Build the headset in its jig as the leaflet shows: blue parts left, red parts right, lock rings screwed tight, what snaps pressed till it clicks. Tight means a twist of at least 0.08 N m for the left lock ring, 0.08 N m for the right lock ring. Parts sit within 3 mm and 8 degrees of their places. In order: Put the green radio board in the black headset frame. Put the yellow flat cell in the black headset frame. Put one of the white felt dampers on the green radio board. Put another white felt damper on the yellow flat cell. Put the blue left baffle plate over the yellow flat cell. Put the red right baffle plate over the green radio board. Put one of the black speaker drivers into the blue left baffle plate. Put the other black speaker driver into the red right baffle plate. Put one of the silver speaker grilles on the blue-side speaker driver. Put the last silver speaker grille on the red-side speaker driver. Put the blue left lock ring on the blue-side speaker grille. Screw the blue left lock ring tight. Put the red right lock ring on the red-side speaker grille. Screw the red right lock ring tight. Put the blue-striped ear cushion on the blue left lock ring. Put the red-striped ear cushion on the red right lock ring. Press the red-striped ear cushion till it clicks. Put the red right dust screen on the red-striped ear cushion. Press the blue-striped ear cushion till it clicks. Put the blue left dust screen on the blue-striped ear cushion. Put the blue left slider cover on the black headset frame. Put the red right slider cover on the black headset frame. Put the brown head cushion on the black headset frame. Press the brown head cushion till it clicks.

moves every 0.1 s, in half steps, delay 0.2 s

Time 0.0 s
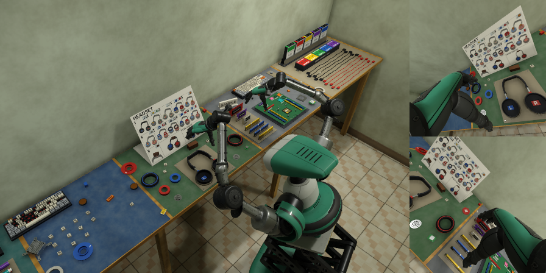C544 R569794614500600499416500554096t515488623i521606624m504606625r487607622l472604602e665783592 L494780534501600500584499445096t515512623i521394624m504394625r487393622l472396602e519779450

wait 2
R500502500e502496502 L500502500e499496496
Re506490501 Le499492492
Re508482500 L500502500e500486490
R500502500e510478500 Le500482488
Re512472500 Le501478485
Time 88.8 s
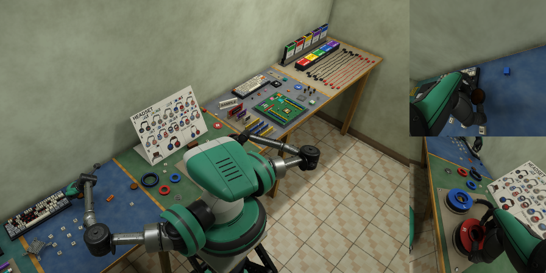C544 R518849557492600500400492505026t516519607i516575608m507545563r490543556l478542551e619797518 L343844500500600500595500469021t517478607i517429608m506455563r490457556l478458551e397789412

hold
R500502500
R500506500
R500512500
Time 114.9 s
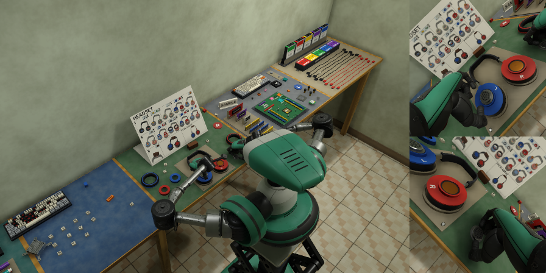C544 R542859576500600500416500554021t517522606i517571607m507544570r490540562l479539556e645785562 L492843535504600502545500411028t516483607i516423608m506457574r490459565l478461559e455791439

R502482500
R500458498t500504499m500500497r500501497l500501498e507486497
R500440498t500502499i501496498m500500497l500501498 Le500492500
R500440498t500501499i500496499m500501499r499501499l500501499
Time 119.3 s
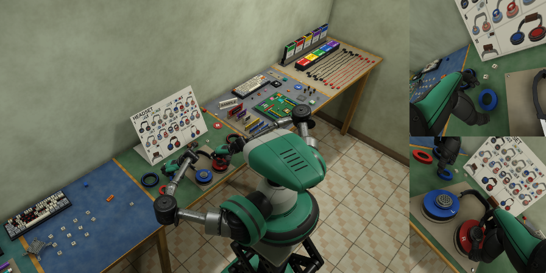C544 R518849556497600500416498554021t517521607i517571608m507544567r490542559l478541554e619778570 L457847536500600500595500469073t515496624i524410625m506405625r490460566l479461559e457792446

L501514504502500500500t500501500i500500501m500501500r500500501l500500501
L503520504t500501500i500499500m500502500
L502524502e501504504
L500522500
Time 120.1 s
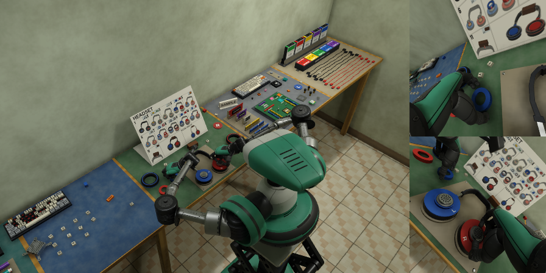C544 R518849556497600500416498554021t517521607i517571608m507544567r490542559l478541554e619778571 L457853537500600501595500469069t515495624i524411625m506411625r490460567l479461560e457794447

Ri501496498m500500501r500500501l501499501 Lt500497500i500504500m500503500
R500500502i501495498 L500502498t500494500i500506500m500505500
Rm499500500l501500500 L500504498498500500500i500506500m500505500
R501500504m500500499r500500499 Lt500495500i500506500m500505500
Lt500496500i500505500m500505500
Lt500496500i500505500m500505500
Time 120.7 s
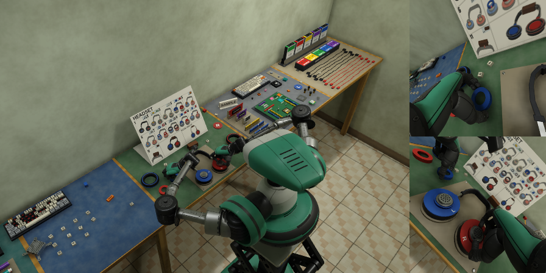C544 R518849556497600500416498554021t517521607i517570608m506544567r490541560l479540554e619778570 L457854537500600500595500469058t515490624i524417625m506415625r490460567l479461560e458794447

Lt500501500i500500501m500505500
Li500499500m500505500
Lt500497500i500502500m500501500
Lt501490499i499505499m500502499r500500498l500500498
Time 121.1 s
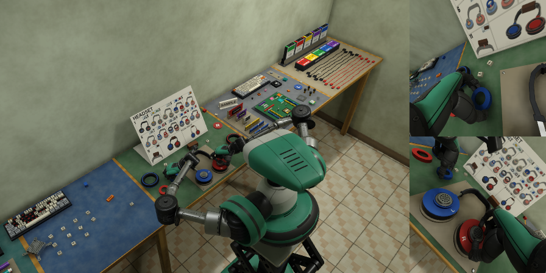C544 R518849556497600500416498554021t517521607i517570608m507544567r490541559l479541554e619778570 L457854537500600500595500469054t515490624i524419626m506421625r490460567l479461560e458794447

Lt501484499i499507500m500503499r500500497l501500497
L500494500m500505499r500500497
L500484500t500486499i500508499m500507499r500500497l501499497
L500460500r500500497
L500442500r500500497l500500498
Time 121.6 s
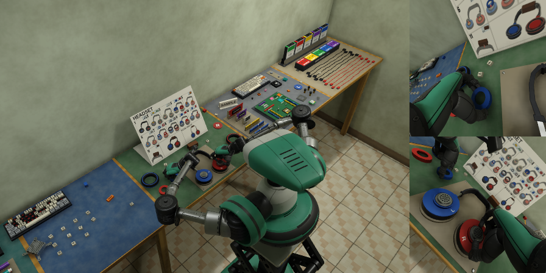C544 R518849556497600500416498554021t517521607i517570608m507544567r490541559l479541554e619778570 L457853537500600500595500469051t515486624i524420626m506420625r490460564l479461557e457793447

L502438500r500500497l500500498
L502450500
L500470500t501486498r500499497l500499498
hold
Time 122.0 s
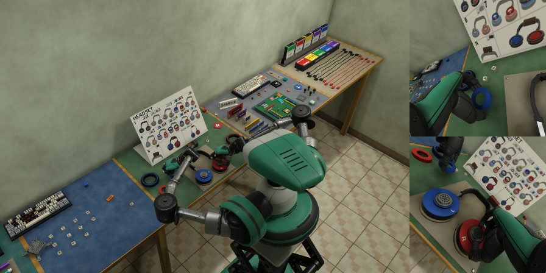C544 R518849556497600500416498554021t517521607i517570608m507544567r490541559l479541554e619778570 L457842537500600500595500469051t514487624i524421625m506421625r490460560l479460554e457790447

Lr500499498l500499498
hold
Ri501497498 Lr499499499l500499498
R502498500t500501500i500499500
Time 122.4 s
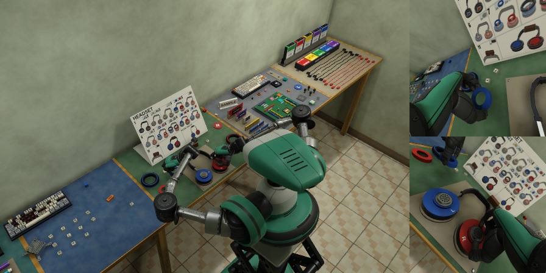C544 R518849556497600500416498554021t517521607i517570608m507544567r490541559l479541554e619778570 L457840537500600500595500469051t515487624i524421625m506421625r490459557l478459552e457789447

R500496500t500499500i500501500
Rt500498500 Lt502486499r500499499
R500498500t500497500i500502500
Rt499496500i499506500m500500503r500500502l500500502
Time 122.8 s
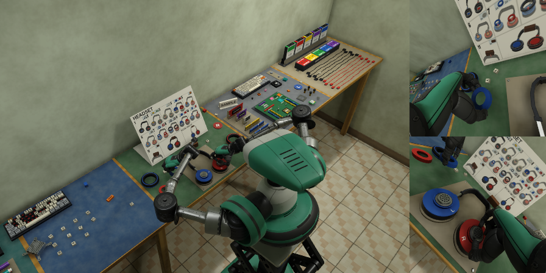C544 R518849556497600500416498554022t517520607i517571608m507544567r490541559l479541554e619778570 L457840537500600500595500469051t515487624i524421625m506421625r490458557l478458551e457789447

R502496500t499498500m500500505r500501503l500498503
R503486504m500500506r500500504
R505474507l501499503e509484496
R508472511m500500503r500500502 Le500492500
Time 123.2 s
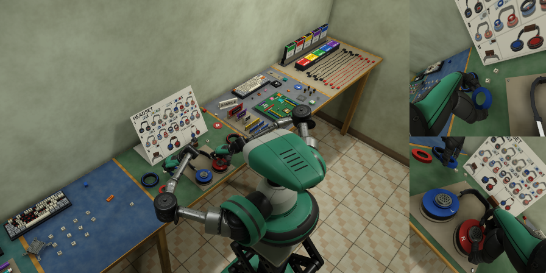C544 R519848557497600500416498554028t516517607i516577608m507544571r490542562l478539556e620778570 L457840537500600500595500469051t515487625i524421625m506422625r490458556l478458551e457789447

R508476511r500500502
R505484507l500500502
R503494504r500499501
Rr500499501l500500501
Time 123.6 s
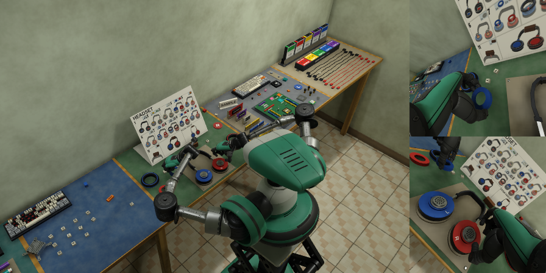C544 R520843559497600501416497554028t516517607i516577608m507544574r490541565l479539559e622775570 L457840537500600500595500469051t515487625i524421625m506422625r490458556l478458551e457788447

hold
R502500502 L504498499500498500500
R510500508500492500500 L516496497500488500500
R522500518500482498500 L534496496500474500500
R542500537499468496500 L562494492500454500500
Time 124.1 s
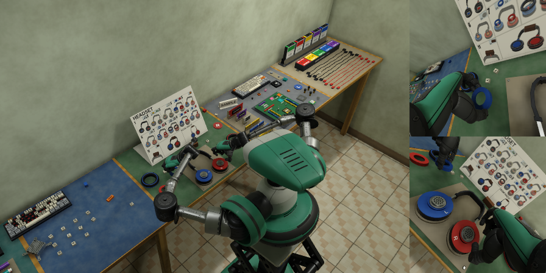C544 R520843559497600500416497554028t516517607i516577608m507544574r490540566l479539560e624776569 L457840537500600500595500470051t515487625i524421625m506422625r490458556l478458551e457788448

R558500550499456496500 L586490490500438500500e532494573
R566500559500448498500 L602488489500426500500e543470586
R564498557500448498500 L606486488500420502500e554446590
R549498544500458498500 L603488487498420502500t500486498i499507499r500499500e563430584
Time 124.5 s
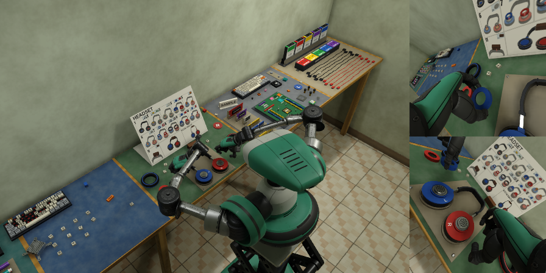C544 R529843567500600500405500532028t516517607i516577608m507544574r490540566l479539560e639778565 L471839535500600501600500505051t515487625i524421625m506422625r490458556l478458551e463786461

R532498529500472498500 L593488486498426500500e564428569
R515500513500486500500 L571490489500442500500e552448549
R505500503 L548494493500462500500e536468530
L524496496500480498500e519486517
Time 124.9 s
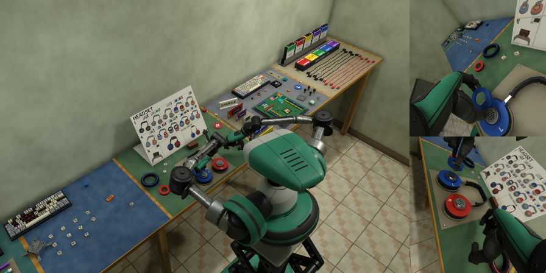C544 R538843576500600500400500507028t516517607i516577608m507544574r490540566l479539560e645780562 L491836533498600500584501555051t515487624i524421625m506421625r490457556l478458551e475774475

hold
hold
hold
L501506506
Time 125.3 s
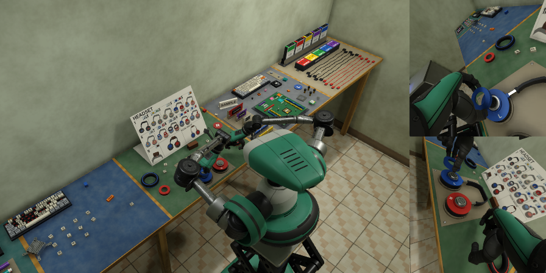C544 R538843576500600500400500506028t516517607i516577608m507544574r490540566l479539560e645781562 L496836532498600500576501565051t515487624i524421625m506421625r490457556l478458551e477772477

L500514512500500498500e512498512
L499524518e519490515
L500528520500500498500e524488518
L501530514e516494511
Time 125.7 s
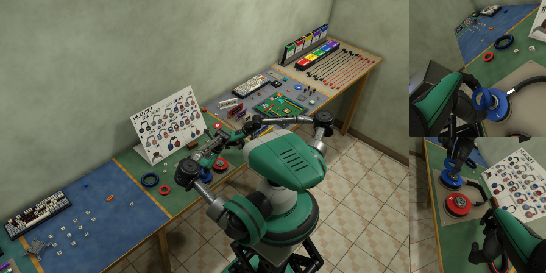C544 R538843576500600500400500506028t516517607i516577608m507544574r490540566l479539560e645780562 L496838534499600500576501565051t515487624i524421625m506421625r490457556l478458551e479771478

L499526504e509496506
L498520498
L500514500
hold
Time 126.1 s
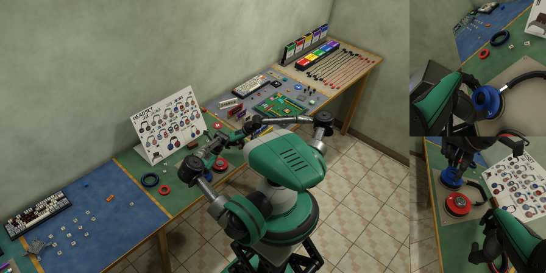C544 R538843576500600500400500506028t516517607i516577608m507544574r490540566l479539560e645781562 L496844536500600500576500565051t515487624i524421625m506421625r490457556l478458551e482771480

hold
hold
L500500498500508500500
L500500500500524500500
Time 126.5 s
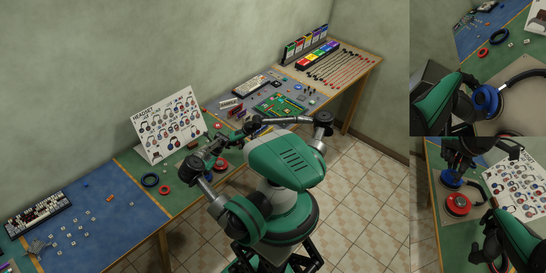C544 R538843576500600500400500506028t516517607i516577608m507544574r490540566l479539560e645781562 L496845536500600500576500565051t515487624i524421625m506422625r490457556l478458551e482771481

L500502500500548500500
L500502500500574500500
L498502500500594500500
L500502500500604500500
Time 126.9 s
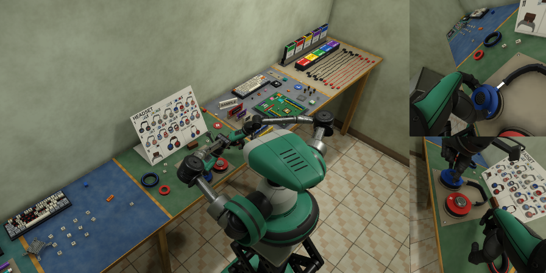C544 R538843576500600500400500506028t516517607i516577608m507544574r490540566l479539560e645781562 L496845537500600500589500545051t515487624i524421625m506422625r490457556l478458551e479769478

L500500500500608500500
L500500500500610500500
L500502500500610500500
L502502500500610500500
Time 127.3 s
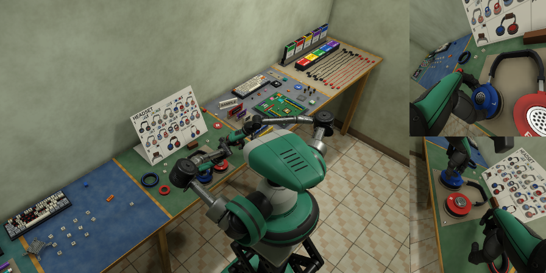C544 R538843576500600500400500506028t516517607i516577608m507544574r490540566l479539560e645781562 L495845537500600500596500473051t514487624i524421625m506421625r490457556l478458551e470764466

L502500500500608500500
L502502500500608498500
L502502498500610498500
L504502497500610498500
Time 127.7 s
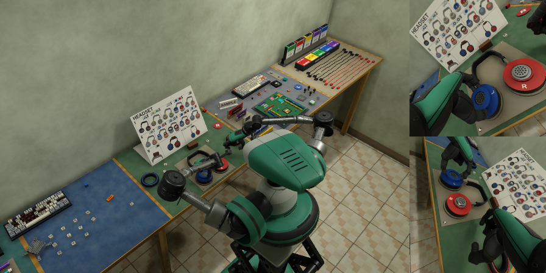C544 R538843576500600500400500506028t516517607i516577608m507544574r490540566l479539560e645781562 L496845537500600500550500413051t514487624i524421625m506421625r490457556l478458551e461765449

L504502499500598492500
L507500503497584482500t503487499i499508500
L507500503493588485500
L502502500500612500500
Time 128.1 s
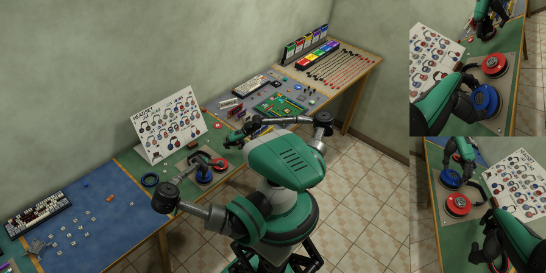C544 R538843576500600500400500506028t516517607i516577608m507544574r490540566l479539560e645781562 L496845537502600499479499402051t513487624i524420625m506421625r490457556l478458551e457769441

L500504500510634508500t505485499
L500504500509634506500
L502504500504622501500
L502504498498612500500
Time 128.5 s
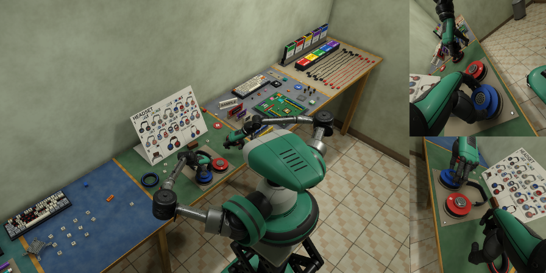C544 R538843576500600500400500506028t516517607i516577608m507544574r490540566l479539560e645781562 L496845537499600500415499448051t516487624i524421626m506422625r490457556l478458551e458785449

L500502498498610500500t499486498
L500502498496610501500
L500502498496610501500
L500502498496606501500
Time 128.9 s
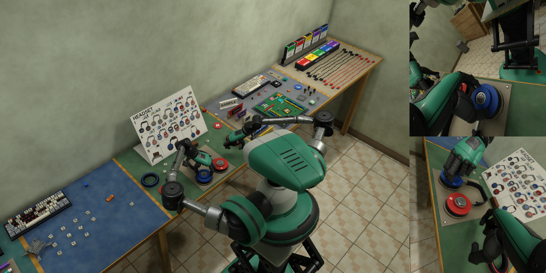C544 R538843576500600500400500506028t516517607i516577608m507544574r490540566l479539560e645781562 L496845537500600502403499525051t516487624i524420626m506422625r490457556l478458551e467789467

L500502498498588500500
L500502498498564502500
L500502498498538502500
hold
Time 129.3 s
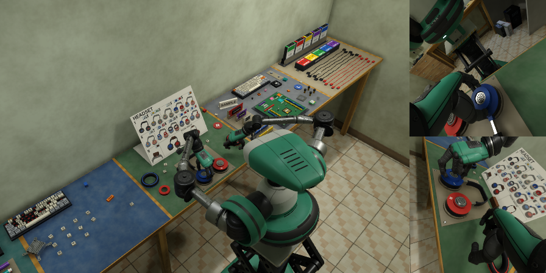C544 R539843576500600500400500506028t516517607i516577608m507544574r490540566l479539560e645781562 L496845537502600502440500580051t516487624i524420626m506421625r490457556l478458551e477789478

L500502500498504500500
hold
hold
L500500500500500500500
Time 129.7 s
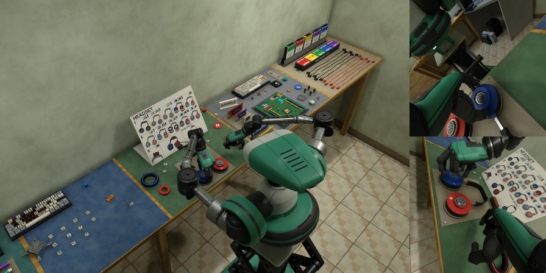C544 R538843576500600500400500506028t516517607i516577608m507544574r490540566l479539560e645781562 L496845537502600501450500587051t515487624i524420626m506421625r490457556l478458551e478789479

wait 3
L500500500500500500500
Lt499486499
hold
hold
L500500500500502500500t500490499i499506499m501504499
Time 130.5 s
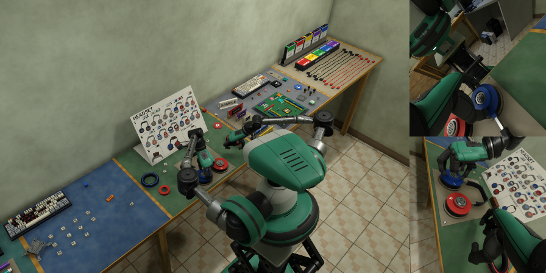C544 R538843576500600500400500506028t516517607i516577608m507544574r490540566l479539560e645781562 L496845537502600501450500587051t515487624i524420626m506421625r490457556l478458551e478789479

L500500500498504502500t500497500i500502500m500501500
L500500500498506502500t501501500i500499500m500499500
Lt501501500i500498500e502490502
L500500500500490500500t500502500i500498500m500498500e495484495
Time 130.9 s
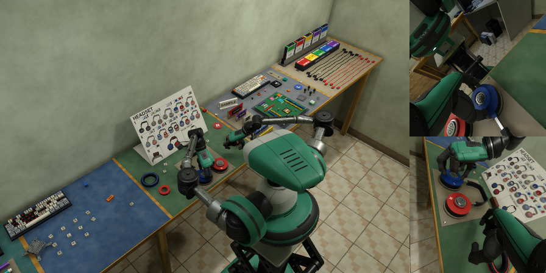C544 R538843576500600500400500506028t516517607i516577608m507544574r490540566l479539560e645781562 L496845537501600500452500588052t514488625i524420626m506421625r490457556l478458551e479789480

L500498498500474500500t500502500i500497500m500497500e488490488
L500500498502444500500t500506500i500494500m500493500r500501502l500501501
L500500498502420500500t500507500i500492500m500491500r500503503l500502504
L500500498500400498500r500503504l501502506e443510435
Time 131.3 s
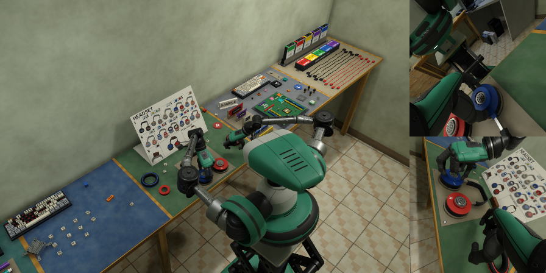C544 R538843576500600500400500506028t516517607i516577608m507544574r490540566l479539560e645780562 L496845537501600500442500582058t515490625i524417626m506418625r490457556l478458551e476788477

L500498500500392498500m500497500r500501506l500500504
L500498500502388498500r500500505l501500502
L502498498502386500500r500500504l500500502
L502498498502386498500e450490399
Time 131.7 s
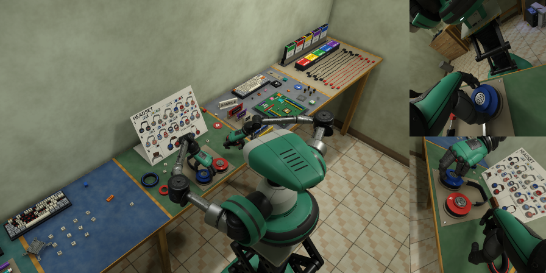C544 R538843576500600500400500506028t516517607i516577608m507544574r490540566l479539560e645780562 L496845537500600500403500525071t515496625i524410626m506410625r490460562l478460556e464790462

L500498498502388498500r500500502l500500502
L500498498502394498500
L502496500502402498500e482460436
L502498500502410498500t500499500l501500501
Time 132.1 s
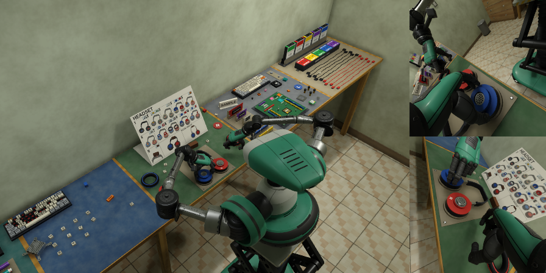C544 R538843576500600500400500506028t516517607i516577608m507544574r490540566l479539560e645781562 L495846537499600500415499448072t515497625i524410626m506410625r490460565l478460558e456786444

L502498500502416500500
L504498497502422500500l500501501e499478484
L504500497500420498500
L500500500500416498500
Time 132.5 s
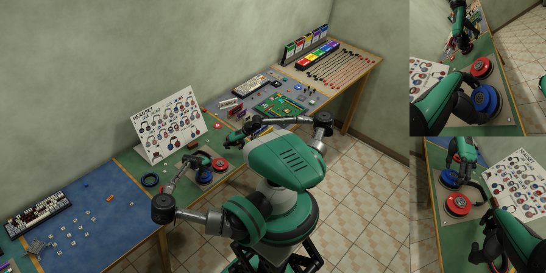C544 R538843576500600500400500506028t516517607i516577608m507544574r490540566l479539560e645781562 L496845537499600500462500407071t515496625i524410626m506410625r490460566l479460559e455778438

L498498502500410500500
L498498502500402500500l501500500
L498500502500392500500
L498500502500386500500e531504590
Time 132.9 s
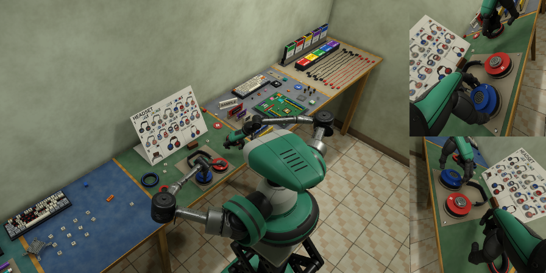C544 R538843576500600500400500506028t516517607i516577608m507544574r490540566l479539560e645781562 L496845536500600499522499402071t515496625i524410626m506410625r490460566l478461560e456779443

L498500502500386502500
L500498500500386502500e549510597
L500500500498386500500e551510588
L500500498498386500500e558490583
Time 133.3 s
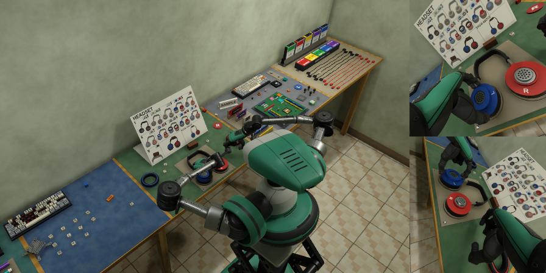C544 R538843576500600500400500506028t516517607i516577608m507544574r490540566l479539560e645781562 L495845537500600501585500447071t515496625i524410626m506410625r490460566l479461560e463781461

L502502498498388500500e561478574
L500498500498392500500e563466565
L500500498498400500500e556466550
L500496498500424500500e543470535
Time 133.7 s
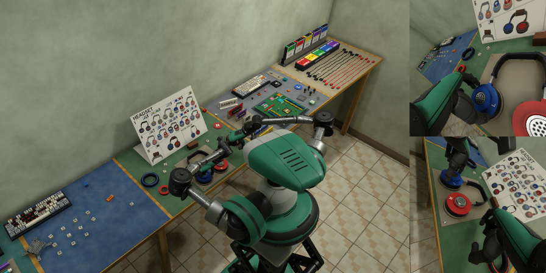C544 R538843576500600500400500506028t516517607i516577608m507544574r490540566l479539560e645781562 L496846536500600501597500523071t515496625i524410626m506410625r490460566l479461560e475777476

L500498500500452500500e528478519
L500498500500476500500
hold
hold
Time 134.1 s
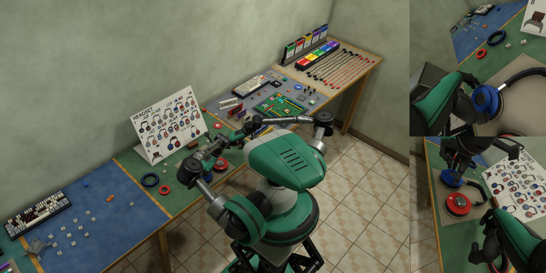C544 R538843576500600500400500506028t516517607i516577608m507544574r490540566l479539560e645781562 L495845536499600501576500566071t515496625i524410626m506410625r490460566l479461560e482773481

hold
Lt500498500i500502500m500503500
L500500500500504500500t500496500i500504500m500505500
L502500500500506500500
L502500500500506500500t500496500i500504500m500505500
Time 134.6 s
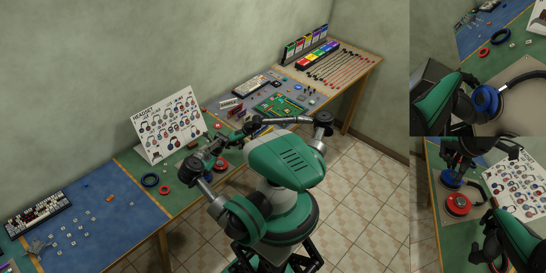C544 R538843576500600500400500506028t516517607i516577608m507544574r490540566l479539560e645781562 L496845536499600500575500567069t515495625i524411626m506412625r490460566l479461560e482773481

Lt500496500i500504500m500505500
L500500500500502500500i500504500m500505500
Lt500496500i500504500m500505500
Lt500496500i500505500m500505500
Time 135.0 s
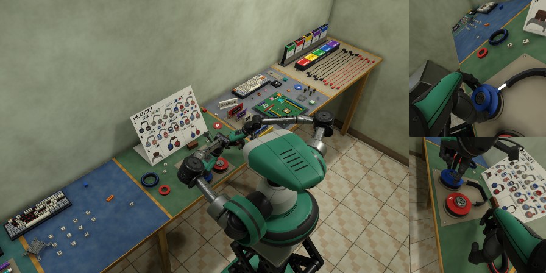C544 R538843576500600500400500506028t516517607i516577608m507544574r490540566l479539560e645781562 L496845536499600500577500564058t515490625i524416626m506418626r490460566l479461560e482773481

Lt500501500i500505500m501501500
Li500505500
L500500500500504500500t500496499i499501499m500502499
L500502500500516500500t500490499i499502499m500505498r500500498l500500498
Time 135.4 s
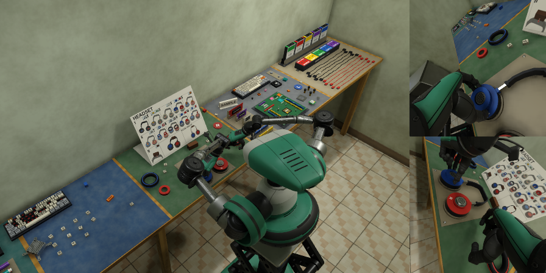C544 R538843576500600500400500506028t516517607i516577608m507544574r490540566l479539560e645781562 L496846536499600500577500564055t515491625i524421626m506421626r490460566l479461560e481773481

L500502500500532500500t501485498i499504499m500507498r500500497
L498502498500560500500t500486499i500505500l501500497
L498502498500584500500t500486499i500507500m500508499r500500497
L500502498500600500500r500500497l501499497
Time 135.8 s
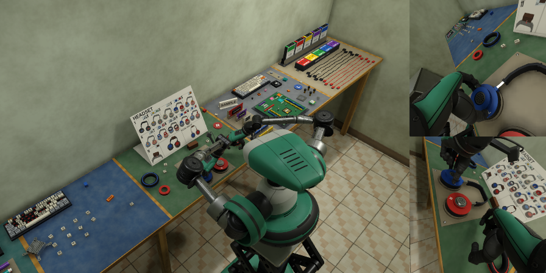C544 R538843576500600500400500506028t516517607i516577608m507544574r490540566l479539560e645781562 L496846537499600501590500544052t515488624i524421625m506422625r490460563l479461557e479771478

L500502500500608500500m500507499r500500497
L500502500500610500500
L500502500500610500500r500500497l500500498
L502502500500610500500
